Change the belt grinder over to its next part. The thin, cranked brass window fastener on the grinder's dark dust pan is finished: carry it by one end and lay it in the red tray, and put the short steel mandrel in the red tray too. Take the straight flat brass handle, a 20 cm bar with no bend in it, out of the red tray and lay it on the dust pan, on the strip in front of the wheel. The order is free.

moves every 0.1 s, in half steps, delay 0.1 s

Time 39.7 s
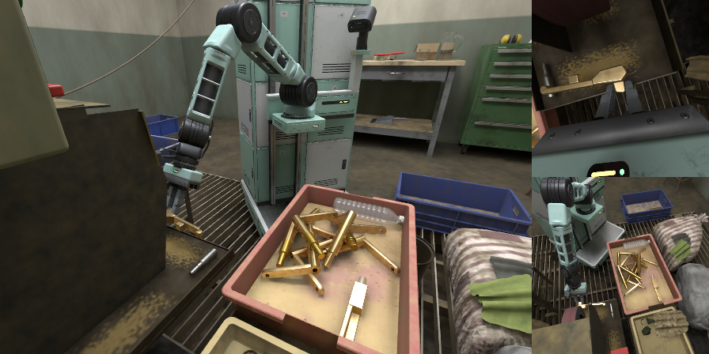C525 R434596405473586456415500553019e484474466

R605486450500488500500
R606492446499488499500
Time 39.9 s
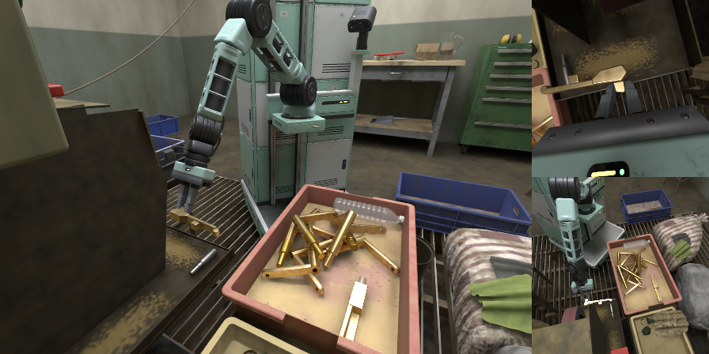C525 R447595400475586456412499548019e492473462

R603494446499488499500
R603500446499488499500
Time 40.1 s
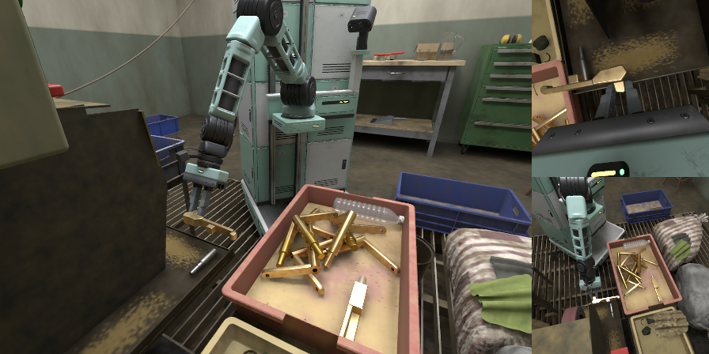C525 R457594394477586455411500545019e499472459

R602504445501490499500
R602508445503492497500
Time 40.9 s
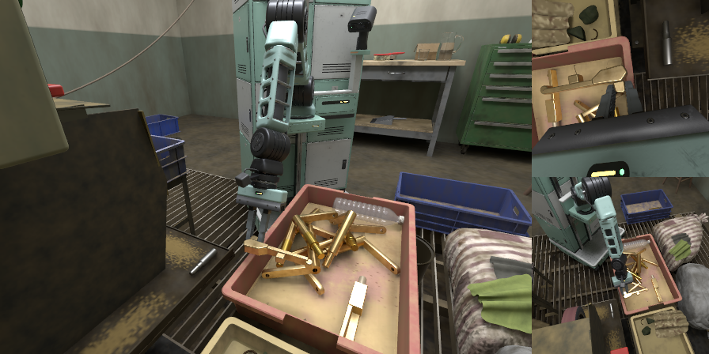C525 R494600374484590459407500536019e513480449

R542502479
R526500486499498499500
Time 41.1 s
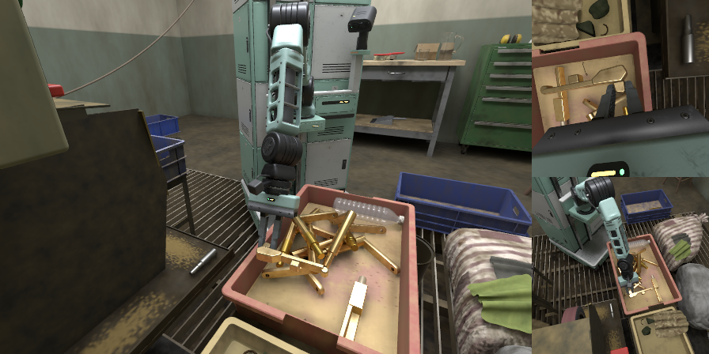C525 R499601371485590460406500535019e515481447

R515500492
R511498497
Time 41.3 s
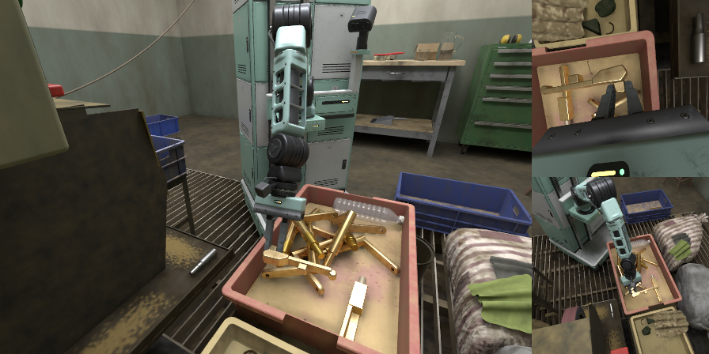C525 R501602370485590460406500535019e515482447

R507494498
hold
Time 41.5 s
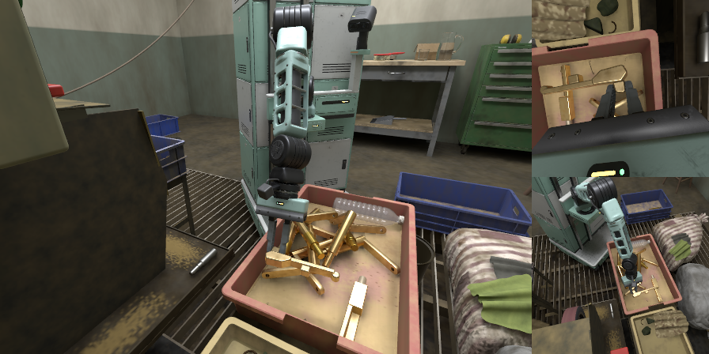C525 R502602370485590460406500535019e516482447

hold
hold
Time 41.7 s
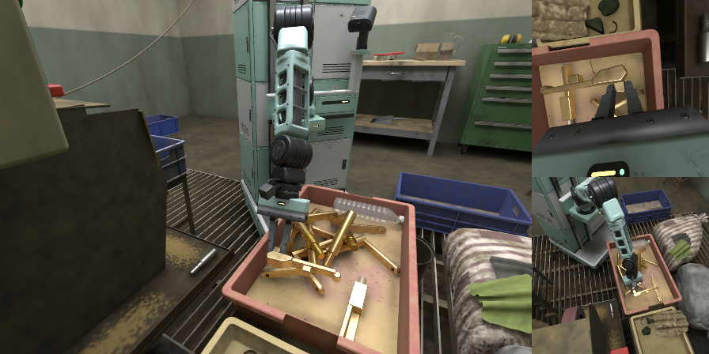C525 R503602369485590460406500535019e516482447

hold
R500496500500500500500
R500504500499498499500
R503520500494498500500
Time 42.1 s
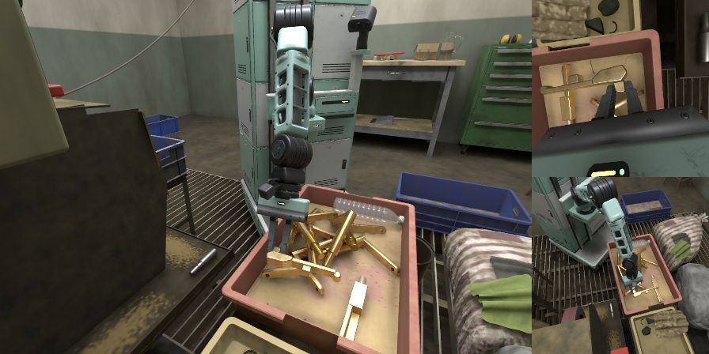C525 R502602369485591460406500535019e515483446

R504544498490496502500
R508568497486494503500
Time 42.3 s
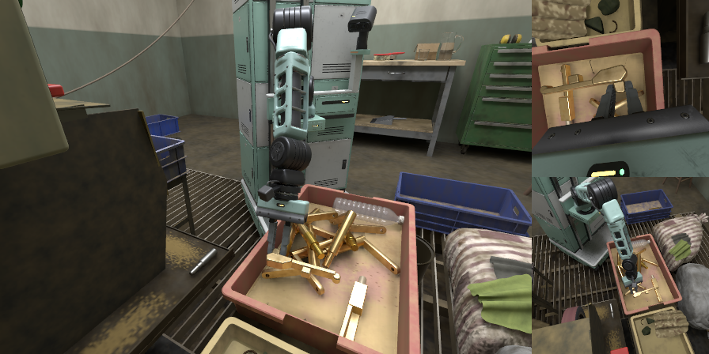C525 R503605369485590458406501534019e520485444

R506580497486494506500
R507578498489494503500
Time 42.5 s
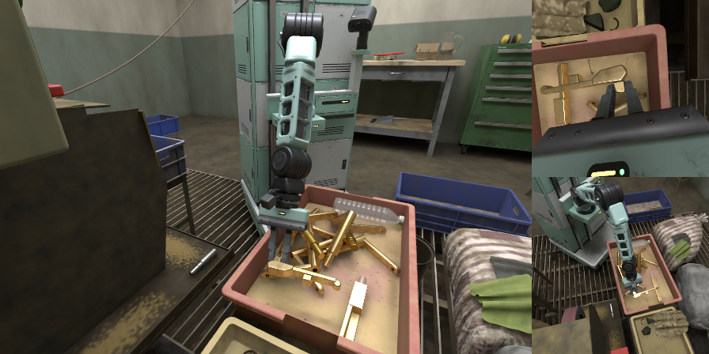C525 R503613369485588454405501532019e530493440

R504566498
R499558501497500500500
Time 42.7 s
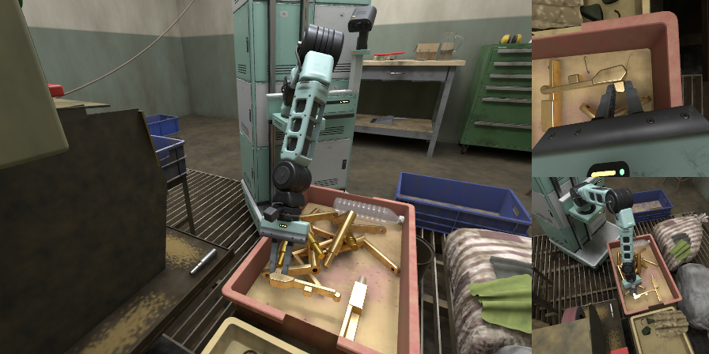C525 R503622368485586451405501530019e535500437

R501544501
R501528501
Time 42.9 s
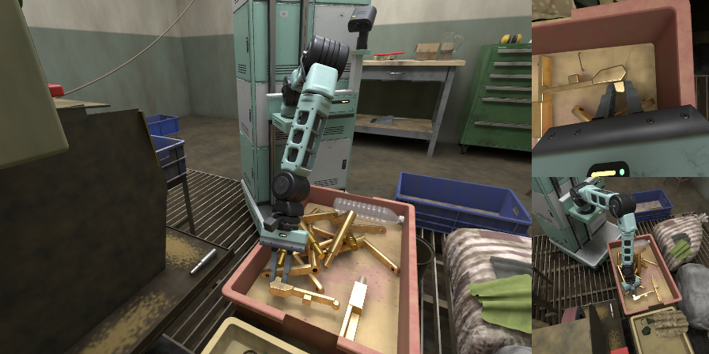C525 R503626368485586451405500530019e537505436

R500516500
R500510500
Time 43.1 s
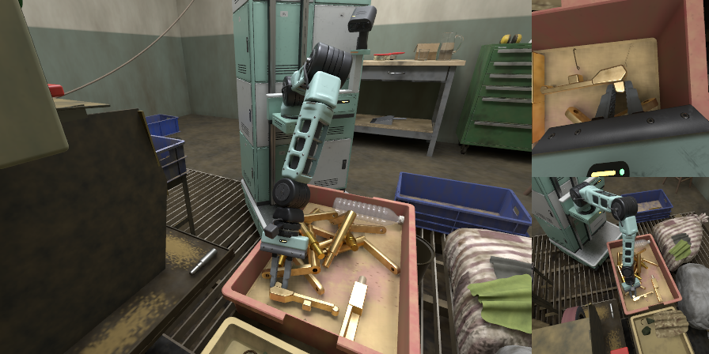C525 R504630368485586451405500530019e538507435

R500506500500500500510
hold
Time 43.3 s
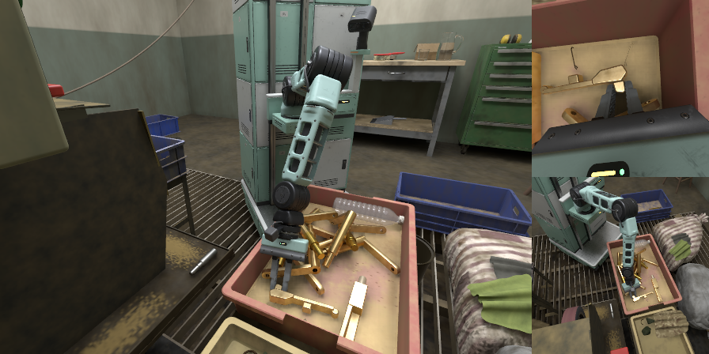C525 R504631368485586451405501530019e537508435

hold
hold
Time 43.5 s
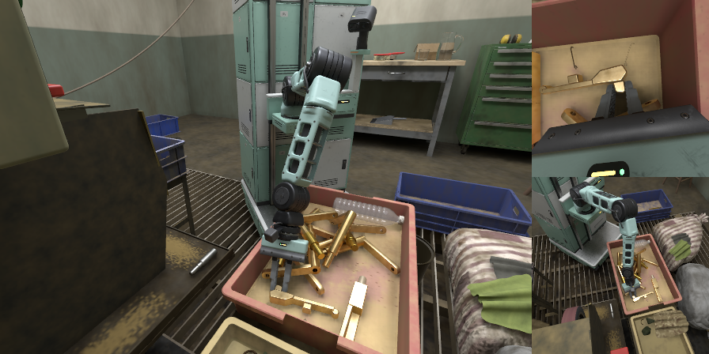C525 R504631368485586451405501530023e537508435

hold
hold
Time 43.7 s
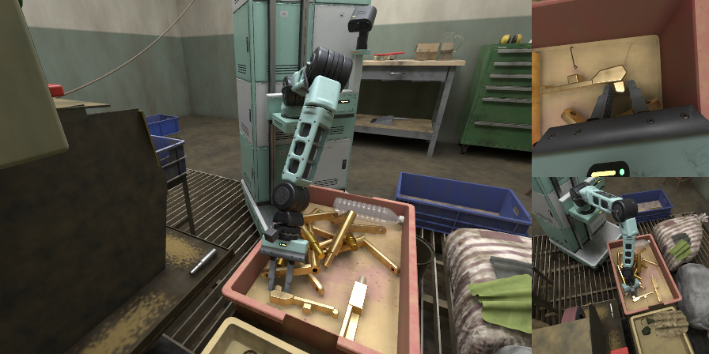C525 R504631368485586451405500530029e537508435

hold
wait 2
R502480507
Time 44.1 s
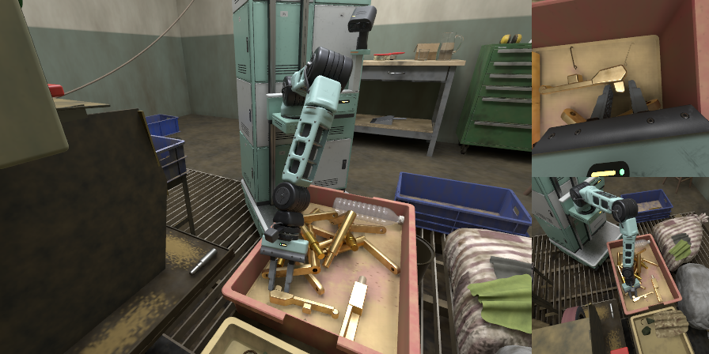C525 R504631368485586451405500530029e538508435

R505458513500500500521
R512430514
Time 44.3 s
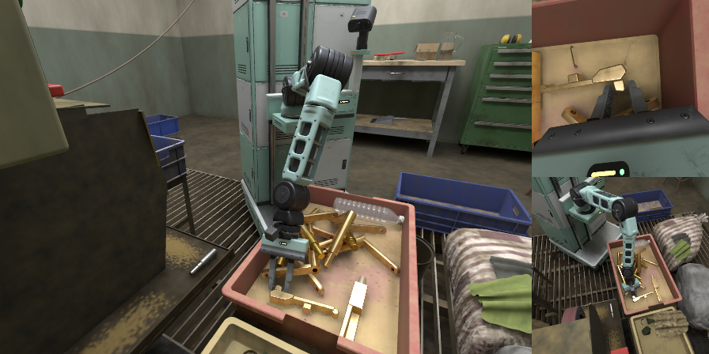C525 R504628369485586451405500530029e538505436

R526418513
R555424505503506497500
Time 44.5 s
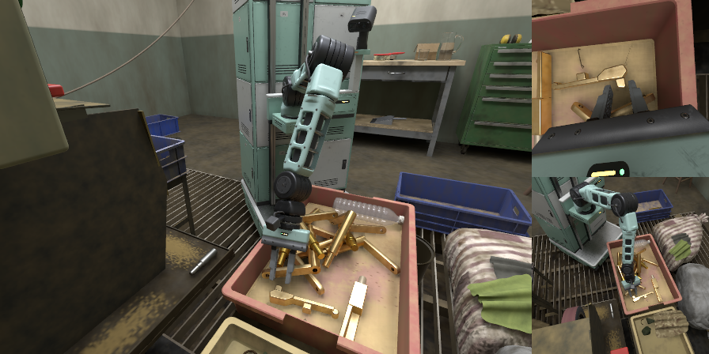C525 R506620370485586451405500530040e539497439

R585442495505512494500
R607458486507516490500
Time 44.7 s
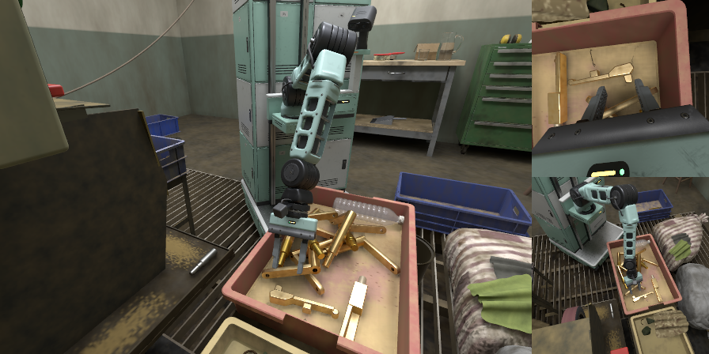C525 R516613370484587454406502535050e541491441

R614470481507516490500
R618482480508514491500
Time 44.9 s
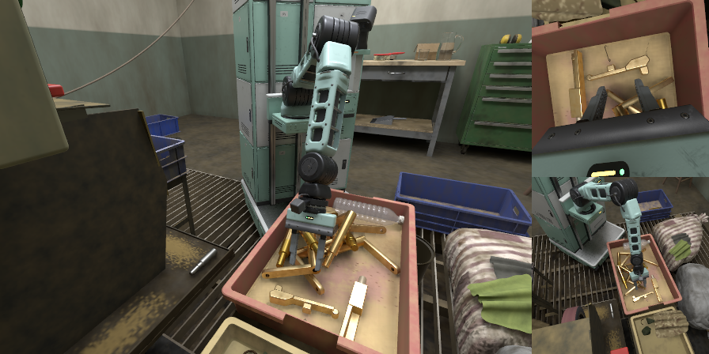C525 R528610368485589457409504540050e542489443

R615492480508512491500
R599500483507510493500e508516494
